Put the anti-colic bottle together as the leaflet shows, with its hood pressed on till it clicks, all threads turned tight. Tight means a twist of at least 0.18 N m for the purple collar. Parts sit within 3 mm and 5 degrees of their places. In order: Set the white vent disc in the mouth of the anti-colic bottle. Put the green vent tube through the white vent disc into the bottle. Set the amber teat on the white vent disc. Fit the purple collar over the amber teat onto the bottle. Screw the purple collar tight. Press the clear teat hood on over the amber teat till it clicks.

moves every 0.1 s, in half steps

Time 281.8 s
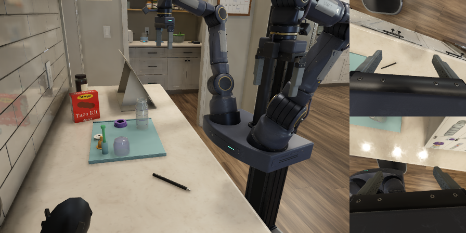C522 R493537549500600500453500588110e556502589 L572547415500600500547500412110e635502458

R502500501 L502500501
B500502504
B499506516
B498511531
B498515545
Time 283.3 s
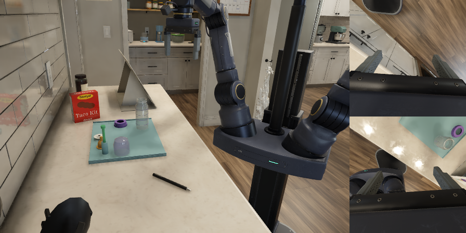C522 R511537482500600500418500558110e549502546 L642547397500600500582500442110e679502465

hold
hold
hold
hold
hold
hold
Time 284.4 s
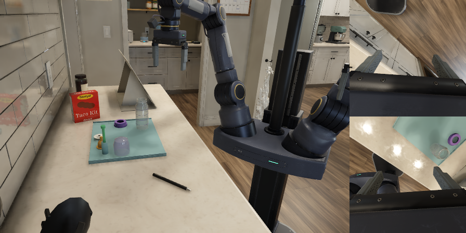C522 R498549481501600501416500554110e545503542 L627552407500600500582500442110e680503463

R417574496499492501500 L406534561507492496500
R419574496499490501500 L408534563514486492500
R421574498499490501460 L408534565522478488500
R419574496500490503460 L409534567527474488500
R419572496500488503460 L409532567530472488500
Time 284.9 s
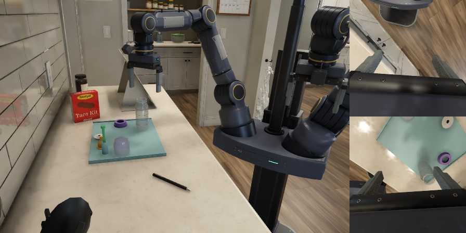C522 R476570480501600500411500546110e532506534 L601562423508598516590500456110e669503443

R421572498499488501500 L408532568533468488500
R424572498499490501500 L408530568536466488500
R422572496499490501463 L406530570538466491500
R421570498500490503500 L405530568541464494474
R421570498501490501500 L405528565541462497500
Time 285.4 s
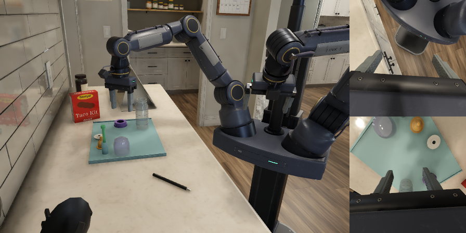C522 R454590479500600500407500537062e516516525 L575571442508586550599499485110e648510424

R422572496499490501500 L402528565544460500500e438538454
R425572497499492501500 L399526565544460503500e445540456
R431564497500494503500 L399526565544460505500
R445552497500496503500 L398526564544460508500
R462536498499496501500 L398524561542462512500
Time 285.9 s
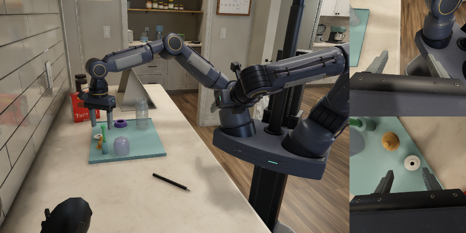C522 R434609478500600500405500530062e501533517 L548578459484560579598499520084e632520414

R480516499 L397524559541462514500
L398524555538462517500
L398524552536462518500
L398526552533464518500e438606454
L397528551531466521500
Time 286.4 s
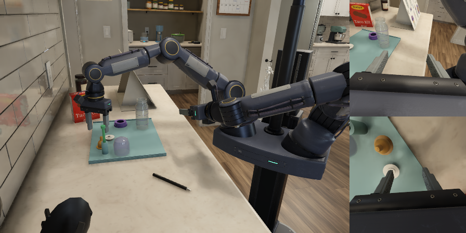C522 R431611478500600499404500529062e499536516 L519585476452526583586499550084e617540403

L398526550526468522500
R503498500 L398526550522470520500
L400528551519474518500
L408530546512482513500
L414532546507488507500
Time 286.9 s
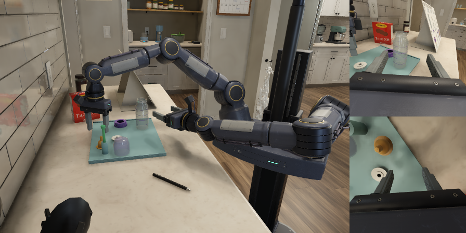C522 R431611477500600500404500529062e499536516 L492593490432501573573499568084e596577404

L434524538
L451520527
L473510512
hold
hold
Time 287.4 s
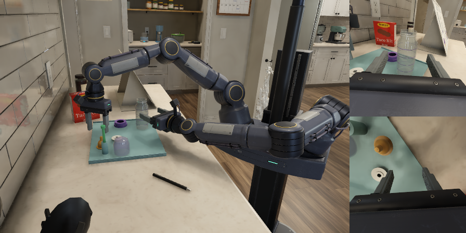C522 R431611477500600499404500529062e499536516 L481597496430500571571500570084e587582413

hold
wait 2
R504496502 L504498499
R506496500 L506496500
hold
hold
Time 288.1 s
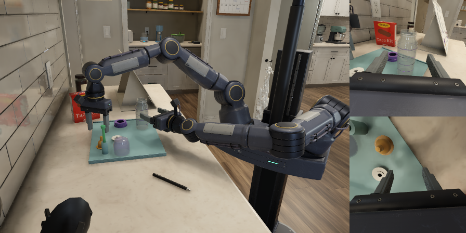C522 R432611477500600499404500529062e499536516 L481597496430500571571500570084e587582412

hold
R533494497500510500500
R562492493500520500500 L500498503
R581496489501526501500 L484500521
R580510488500530500500 L464502540
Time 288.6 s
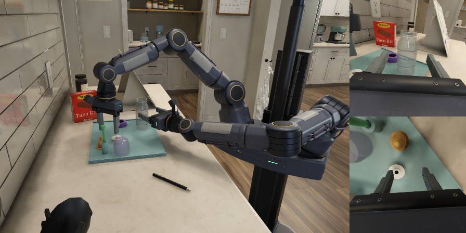C522 R444611475499600500410499543062e505528518 L478597499430500571571500570084e585582415

R554526493500526500500e513482507 L452502551
R531534498501518499500 L452500551
R513526499 L465498539
R509514497499502499500 L481498524
R504504499 L494498511
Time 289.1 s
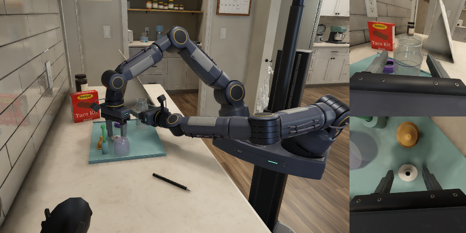C522 R450617475500600500416500554062e506525519 L468597509430500571571500570084e576581429

hold
hold
R501498501501500501471 L503498500500500500460
hold
hold
hold
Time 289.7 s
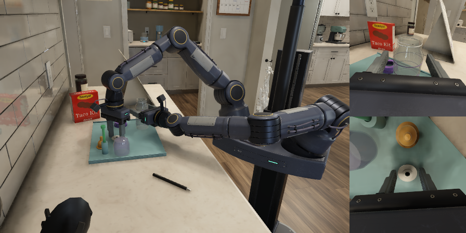C522 R450618475500600500416499554041e506526519 L468597509430500571571500570074e576581429

hold
hold
hold
hold
R503492500
R504470502
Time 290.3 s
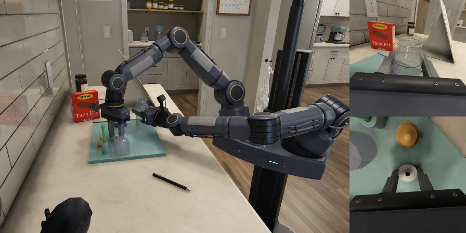C522 R450617475500600501416499554041e506525519 L468597509430500571571500570054e576581429

R506446503
R512422510
R519410520
R527408535
R536414546
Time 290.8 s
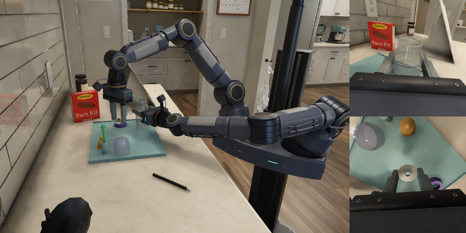C522 R453597479499600500416499554041e515517524 L468597509430500571571500570054e576581429

R542424554
R547432558
R551436565
R553444568
R550462568
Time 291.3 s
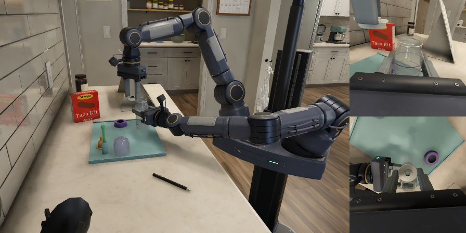C522 R464581494499600500416499554041e532507536 L468597509430500571571500570054e576581429

R548484562
R531512539
R514528517
R504522504
hold
